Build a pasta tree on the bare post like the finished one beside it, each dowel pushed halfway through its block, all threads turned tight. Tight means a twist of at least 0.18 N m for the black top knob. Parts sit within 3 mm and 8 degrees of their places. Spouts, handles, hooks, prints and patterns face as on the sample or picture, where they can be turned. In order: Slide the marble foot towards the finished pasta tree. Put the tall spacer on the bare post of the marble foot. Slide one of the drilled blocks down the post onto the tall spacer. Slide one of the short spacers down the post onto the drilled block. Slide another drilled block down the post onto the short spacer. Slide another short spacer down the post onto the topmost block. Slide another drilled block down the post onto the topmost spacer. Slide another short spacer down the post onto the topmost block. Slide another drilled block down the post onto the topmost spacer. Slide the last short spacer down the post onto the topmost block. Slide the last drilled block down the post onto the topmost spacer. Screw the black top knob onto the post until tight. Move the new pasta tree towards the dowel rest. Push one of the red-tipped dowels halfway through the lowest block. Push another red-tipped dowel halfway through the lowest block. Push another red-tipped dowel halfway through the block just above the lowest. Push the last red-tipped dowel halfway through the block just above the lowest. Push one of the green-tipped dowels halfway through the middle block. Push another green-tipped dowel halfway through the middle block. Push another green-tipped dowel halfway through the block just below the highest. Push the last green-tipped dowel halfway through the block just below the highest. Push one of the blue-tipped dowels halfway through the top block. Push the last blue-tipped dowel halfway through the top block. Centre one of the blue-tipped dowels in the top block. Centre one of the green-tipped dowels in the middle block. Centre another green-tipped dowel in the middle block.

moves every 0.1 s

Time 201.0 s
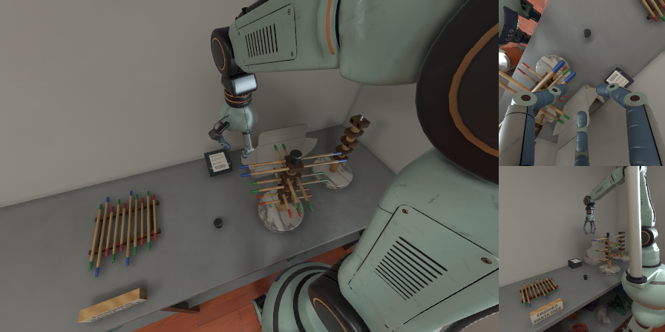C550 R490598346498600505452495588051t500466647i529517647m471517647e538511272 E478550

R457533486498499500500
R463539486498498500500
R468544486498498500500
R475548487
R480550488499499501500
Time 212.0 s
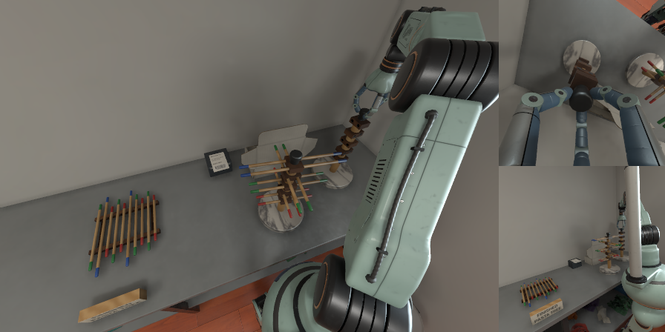C550 R606602397500600500403500476031t500476646i519511646m479511646e569536318 E478550

R500500499500544500500
R500499500500552500500
R500499500500553500500
R500500499500554501500
R500500499500553501500
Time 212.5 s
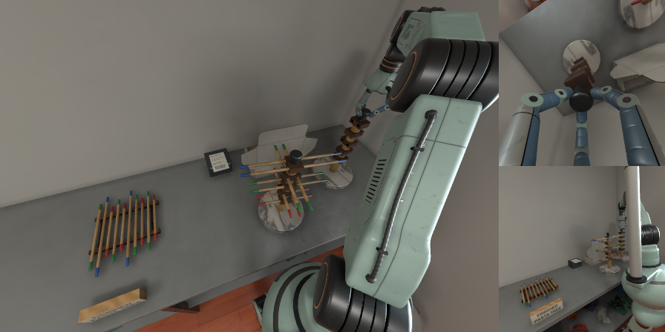C550 R606602397500600500425500566031t500476646i519512646m479512647e569536318 E478550

R500500500500553500500
R500500500500553500500
R500500499500553501500
R500500500500553501500
R500500500500553500500
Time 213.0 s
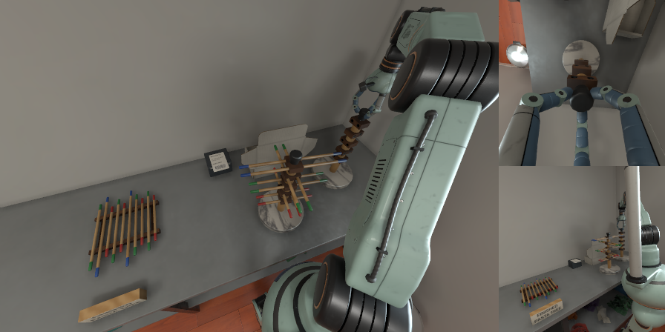C550 R606602397500600500515500599031t500476646i520512646m480512646e569536318 E478550

R500500499500553500500
R500500499500553501500
R501500500500552501500
R501500500500553501500t500510496m513491493
R500500499500553500500
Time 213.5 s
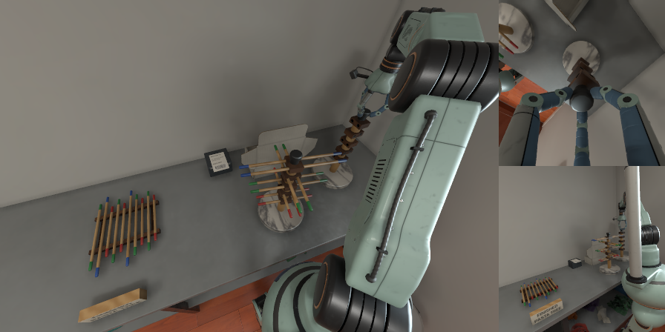C550 R606602397500600500591500541031t500476646i520511646m480512646e570536318 E478550

R500500499500553500500
R500500499500553501500
R500500499500553501500
R500500499500553500500i485493493m512491494
R500500499500553500500
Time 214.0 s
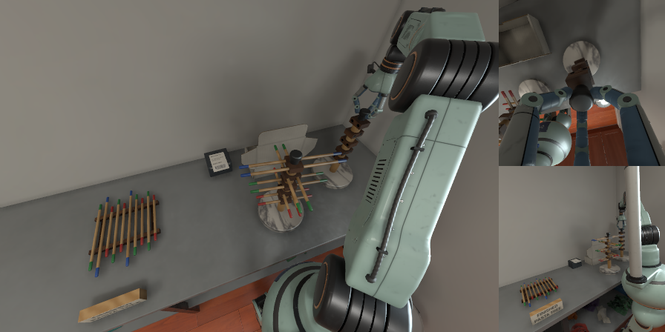C550 R606603397501600500584499446031t500476646i520511646m480512646e570536318 E478550

R500500499500553501500
R500500499500553501500
R500500499500553500500
R500499499500553500500
R500500500500549500500
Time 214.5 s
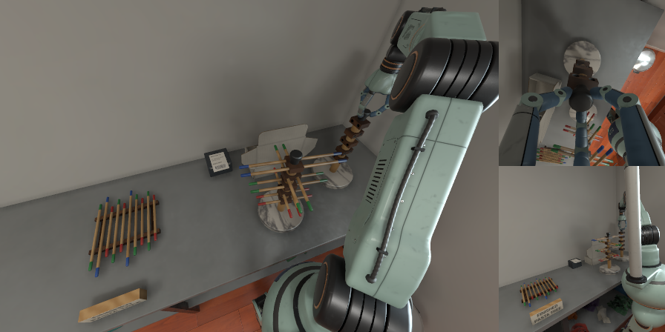C550 R606603397500600500501500400031t500475646i520511646m479511646e570536318 E478550

R500500500500530500500
R500499500500512500500
hold
hold
Rt500509497i489495496m509494496
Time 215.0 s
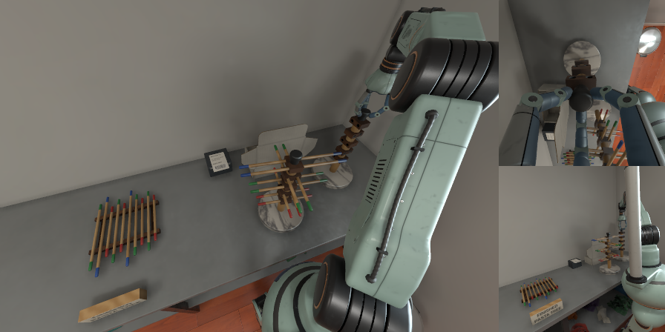C550 R606603397501600500483500402031t500475646i520511646m479511646e569536318 E478550

Rt500503499i496498499m503498499
R500500499t500499500i501500500m499500500
Rt500497500i503501500m498501500
Rt500497500i503502500m497502500
hold
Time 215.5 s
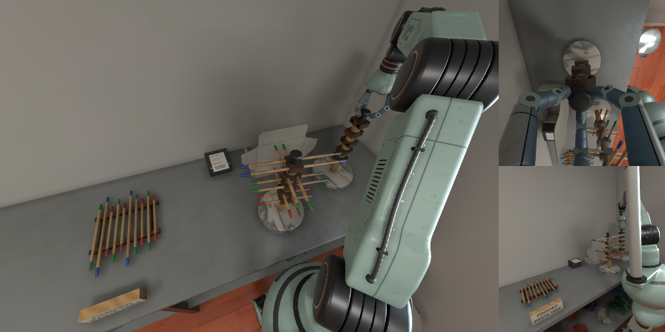C550 R606603397501600500483500402038t500472647i522513646m476513647e569536318 E478550

hold
Ri502501500m499501500
R500500500500496500500i502501500m499501500
R500500500500477500500i502501500m499501500
R500500501500457500500t500499500
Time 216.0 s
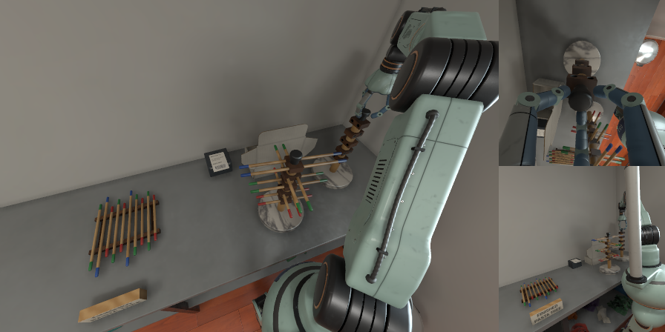C550 R606603397500600500506500400042t500471647i525514647m475514647e569536318 E478550

R500500501500447500500m500501500
R500500500500445500500
R500500500500445500500
R500500500500446499500
R500500500500446499500
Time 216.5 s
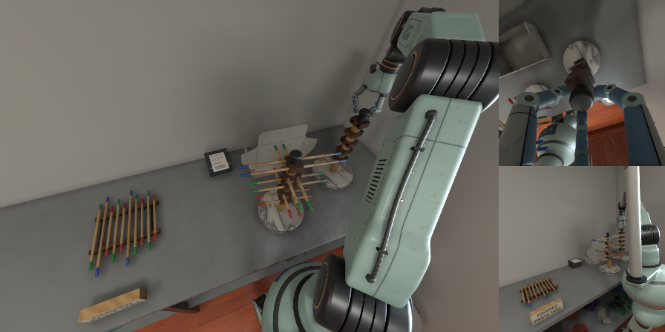C550 R606603397501600500589499454043t500470647i525515647m475515647e570536318 E478550

R500500500500445500500
R500500500500445500500
R501500500500445500500
R500500500500445500500
R500500500500445500500
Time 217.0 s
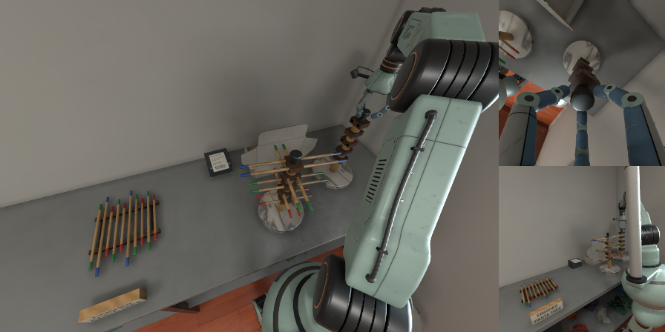C550 R606603397500600500585500552043t500470647i525515647m475515647e570536318 E478550

R500500500500446499500
R500500501500445499500
R500500501500445500500
R500500500500445500500
R500500500500445500500
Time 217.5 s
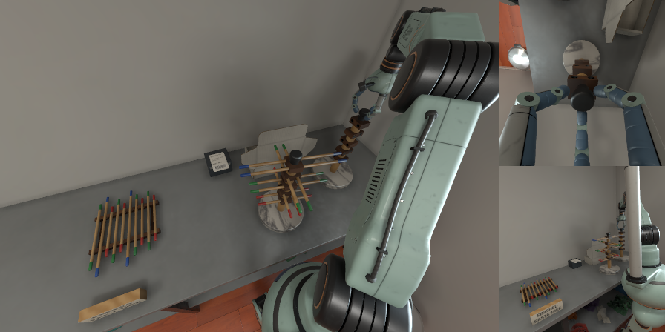C550 R606603397500600500499500600043t500470647i525515647m475515647e570536318 E478550

R500500500500445500500
R500500500500445499500
R500500500500446499500
R499500500500445500500
R500500500500446500500
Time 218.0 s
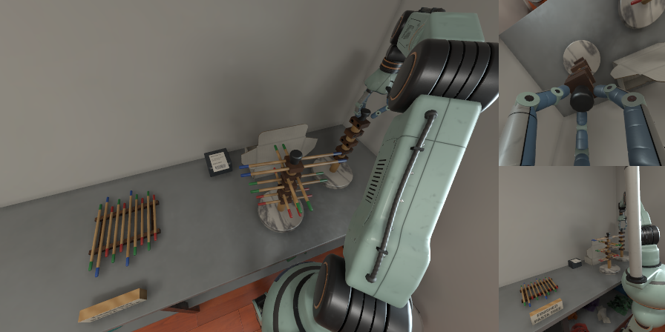C550 R606603397500600500414500551043t500470647i525515647m475515647e570536318 E478550

R500500500500445499500
R500500500500445499500
R500500500500445500500
R500500500500445500500
R500500500500445500500
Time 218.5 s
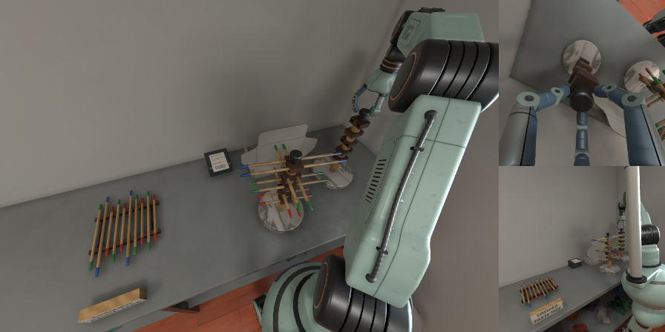C550 R606603397500600500412500452043t500470647i525515647m475515647e570536318 E478550

R500500500500450500500
R500500500500468500500
hold
hold
Rt500505500i496498500m504497500
